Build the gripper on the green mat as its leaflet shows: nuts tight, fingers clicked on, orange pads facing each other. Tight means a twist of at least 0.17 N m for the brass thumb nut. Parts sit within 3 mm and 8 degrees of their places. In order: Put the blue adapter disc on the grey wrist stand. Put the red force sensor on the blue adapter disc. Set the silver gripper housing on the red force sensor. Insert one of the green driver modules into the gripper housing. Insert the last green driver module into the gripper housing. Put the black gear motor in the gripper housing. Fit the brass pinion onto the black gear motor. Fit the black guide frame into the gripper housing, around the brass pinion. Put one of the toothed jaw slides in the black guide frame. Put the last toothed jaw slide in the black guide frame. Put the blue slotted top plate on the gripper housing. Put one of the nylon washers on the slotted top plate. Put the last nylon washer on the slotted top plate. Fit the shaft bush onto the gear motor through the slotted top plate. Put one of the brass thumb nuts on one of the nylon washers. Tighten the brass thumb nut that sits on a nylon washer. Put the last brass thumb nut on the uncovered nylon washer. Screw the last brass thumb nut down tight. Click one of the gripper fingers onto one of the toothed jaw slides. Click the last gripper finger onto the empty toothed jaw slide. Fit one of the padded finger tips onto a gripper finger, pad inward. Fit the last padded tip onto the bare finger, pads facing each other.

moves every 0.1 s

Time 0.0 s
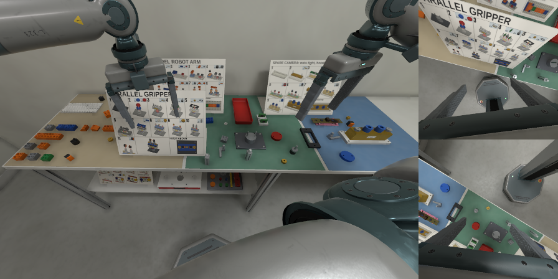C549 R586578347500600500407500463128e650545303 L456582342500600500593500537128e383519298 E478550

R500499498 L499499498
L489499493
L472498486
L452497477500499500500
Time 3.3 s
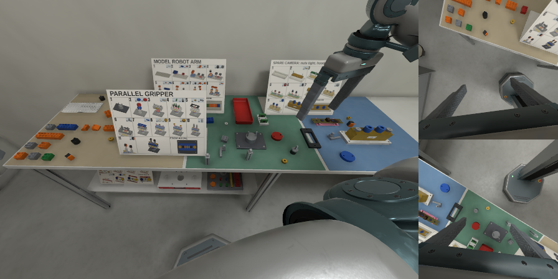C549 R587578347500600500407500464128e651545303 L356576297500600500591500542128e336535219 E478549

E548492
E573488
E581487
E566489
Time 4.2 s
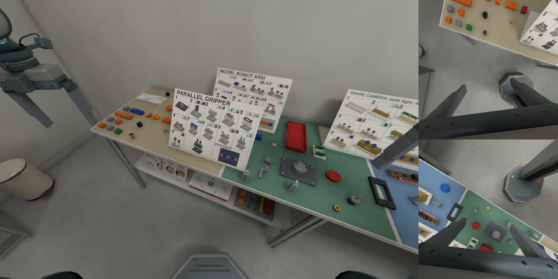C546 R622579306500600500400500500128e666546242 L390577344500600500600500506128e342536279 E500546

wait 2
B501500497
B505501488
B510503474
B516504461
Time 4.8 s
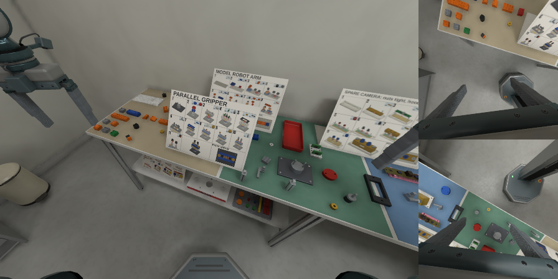C546 R622579306500600500400500500128e666547243 L390577345500600500600500506128e342536280 E500546

L500500501500500500500 B520505449
B524505439
B527506431
B530506426
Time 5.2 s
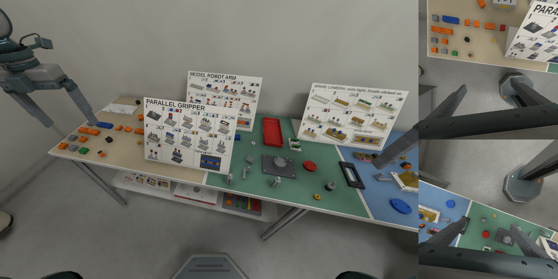C546 R622579306500600500400500500128e666547242 L390577345500600500600500506128e342536279 E500546

B531506423
B530506422
B529506425
B527506430
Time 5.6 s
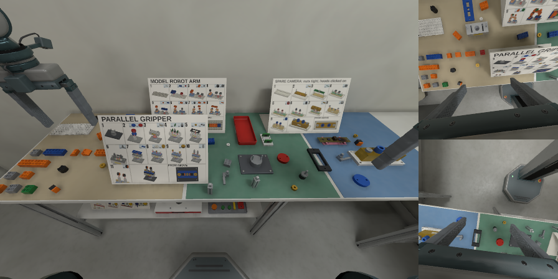C546 R622579306500600500400500500128e666546241 L390577344500600500600500506128e342536279 E500546

B525506438
B521505447
B516504459
B510502472
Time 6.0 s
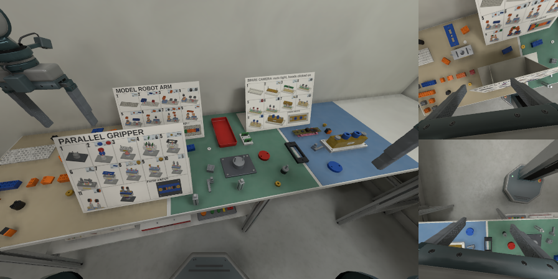C546 R622579305500600500400500500128e666546239 L390577344500600500600500506128e343536281 E500546

B505501486
hold
hold
hold
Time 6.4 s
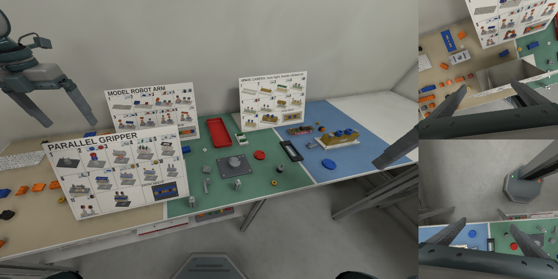C546 R622579305500600500400500500128e666546241 L390577344500600500600500506128e342536279 E500546

hold
hold
hold
hold
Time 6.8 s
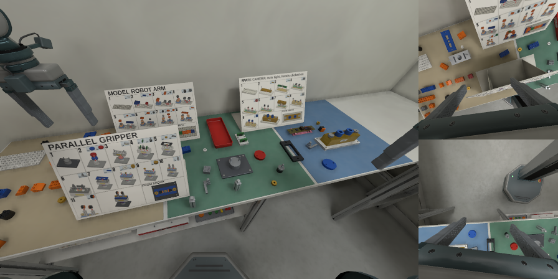C546 R622579306500600500400500500128e666546241 L390577344500600500600500506128e342536279 E500546

hold
R500500499
R500502500
R499504502
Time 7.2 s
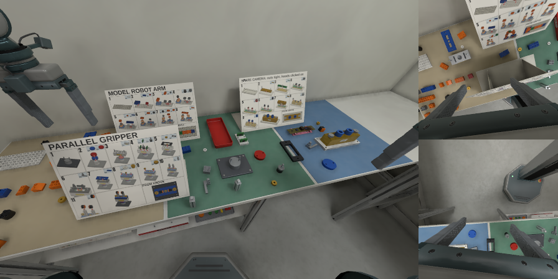C546 R622579306500600500400500500128e666547242 L390577344500600500600500506128e342536279 E500546

R499507504500500501500
R497510506
R497512508500500502500e500510507
R495515511e500512510
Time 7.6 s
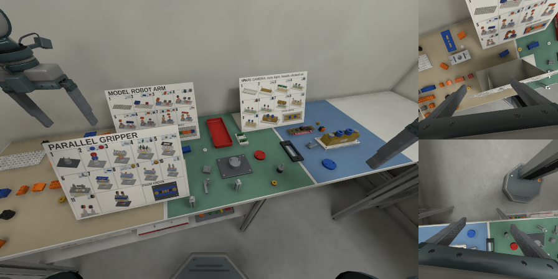C546 R622582307499600500400499500128e666549244 L390577344500600500600500506128e342536279 E500546

R494517513e499511513 Le501498501
R493518515500500501500e499512516 Le501498501
R492518516500499501500e498511517 Le501499500
R491518518e499511519
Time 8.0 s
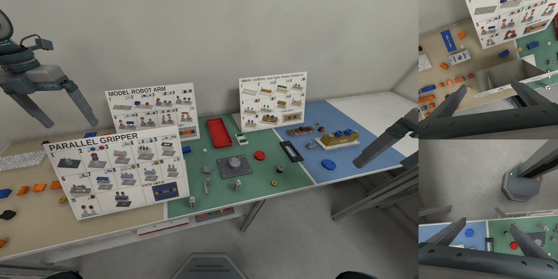C546 R620589313497600499400497500128e666553248 L390578344500600500600500506128e342536279 E500546

R491517518501498500500e498508520
R491516518e497506520 Le501501502
R491515517501498499500e497504520
R492513515501498498500e497502519
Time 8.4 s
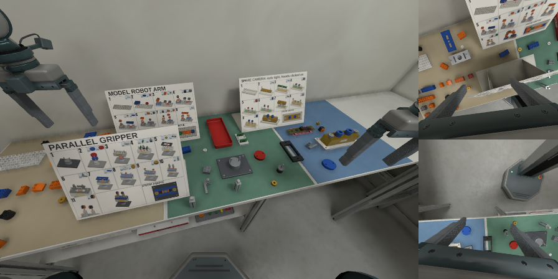C546 R617594319497600500400497498128e665555253 L390578344500600500600500506128e342536279 E500546

R493511513e497501518
R494509511500498498500e498499515
R496506509e499499512
R497504506e499498509
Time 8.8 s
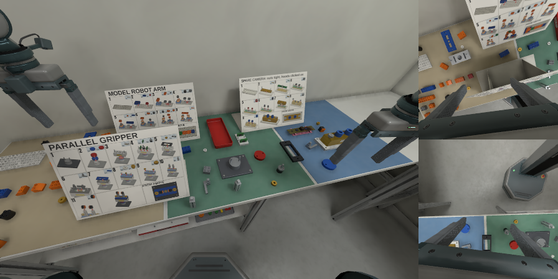C546 R615597322499600499400499496128e664555258 L390578344500600500600500506128e342536279 E500546

R498502503
R499501501501500499500
hold
hold
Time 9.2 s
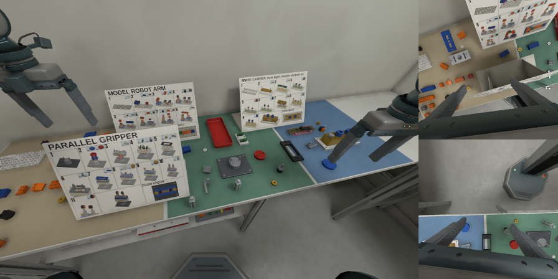C546 R615598324500600500400500496128e664554259 L390577344500600500600500506128e342536279 E500546

R500499499500500500500
hold
R500499499500500500460
R507506506500506500460
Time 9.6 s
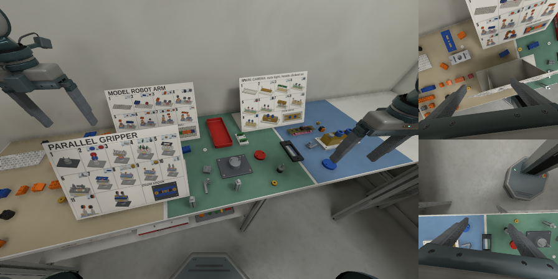C546 R615598324500600500400500496099e664554259 L390577344500600500600500506128e342536279 E500546

R517516517500515500461
R530529531500527500500
R541541543500537500500
R548547550500543500500
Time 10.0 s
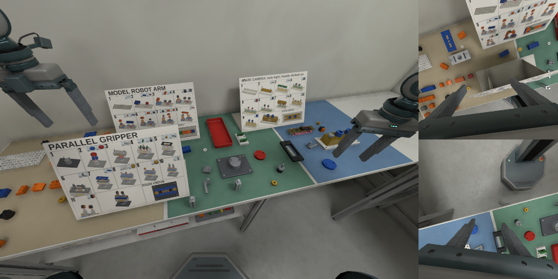C546 R622605332500600499402500519076e664556261 L390577344500600500600500506128e342536279 E500546

R551550552501545499500
R548547548501543499500
R543541542501538499500
R534533534501531499500
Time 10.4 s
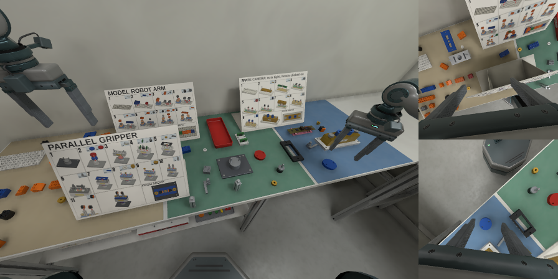C546 R639622349499600499424500565076e662561267 L390577344500600500600500506128e342536279 E500546

R526525526501523498500
R517516517501515498500
hold
R504502503501504499500
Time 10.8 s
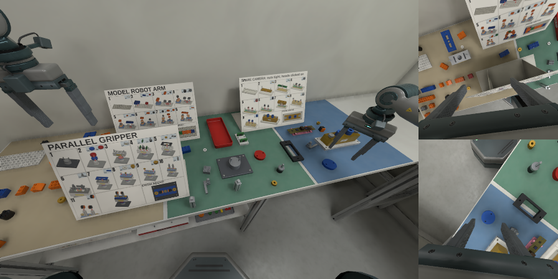C546 R644627355500600499436501577076e660564271 L390577344500600500600500506128e342536279 E500546

R501500501
hold
R500499500501500500500
hold
hold
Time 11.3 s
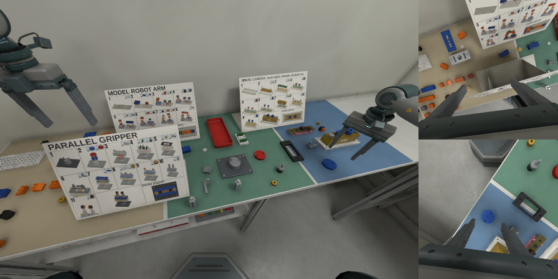C546 R644627355500600500437500578076e660564271 L390577344500600500600500506128e342536279 E500546

R499511499
R500524499
R500539499
R501546500
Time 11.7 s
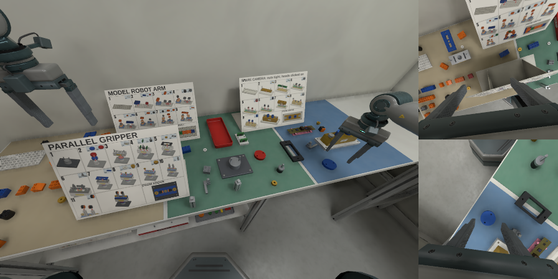C546 R645633355500600500437500578076e660566271 L390577344500600500600500506128e342536279 E500546

R500546499
R500541499
R500531499
R500522499
